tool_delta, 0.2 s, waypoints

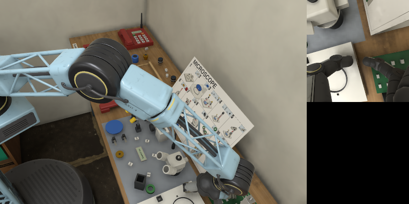R 218 901 415, -16 94 29, 98 14 11, 20, tips 0 -23 158, 30 125 157, 0 21 160, -30 126 155. Base. Camera 933, 4 72 69, 100 -5 0

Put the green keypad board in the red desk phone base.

R501499498501500500501t500500501i500500501m500500500r500498501 B500500500
